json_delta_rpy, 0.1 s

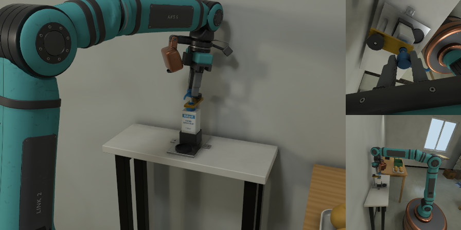R 654 -220 179, -9 13 -99, -85 -53 0, 25. Camera -397 -452 506, 90 25 -35, 27 -96 -1

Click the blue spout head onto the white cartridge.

{"arm": {"position": {"x": -0.1, "y": 0.3, "z": -2.3}, "grip": 0.13}}
